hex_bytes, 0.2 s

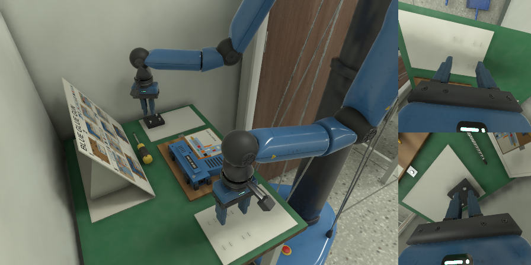R -210 576 867, 1 100 0, -100 1 3, 19. L 79 569 383, 0 100 0, -88 0 -48, 56. Base. Camera 1432, -1 62 78, 100 1 0

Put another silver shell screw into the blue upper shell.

7E180A8477F87FB80ECCE800800800800800800676800800800
